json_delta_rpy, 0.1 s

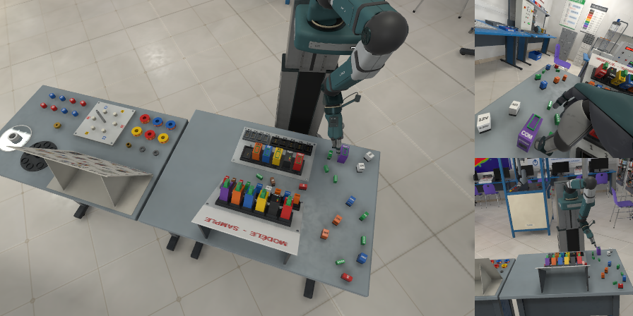R 370 111 102, 10 37 -92, 98 -21 2, 45, tips 15 6 124, 15 87 125, 7 44 74. Base. Camera 1026 -186 1044, -51 -10 -86, -11 99 -5

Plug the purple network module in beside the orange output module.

{"arm": {"position": {"x": -0.5, "y": 4.0, "z": -4.7}, "rotation": {"roll": 0.8, "pitch": 0.1, "yaw": 0.2}}}
